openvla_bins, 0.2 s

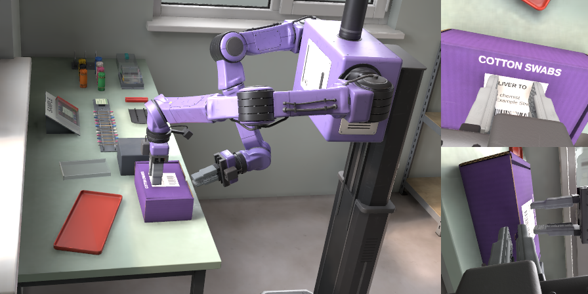R -70 97 1845, -89 34 -31, -14 -83 -54, 10. L -189 85 1812, -12 88 45, -24 -47 85, 40. Base. Camera 1011, 11 -88 -46

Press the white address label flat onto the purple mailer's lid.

121 137 129 128 128 128 28 129 128 128 128 128 128 108 128 128 128
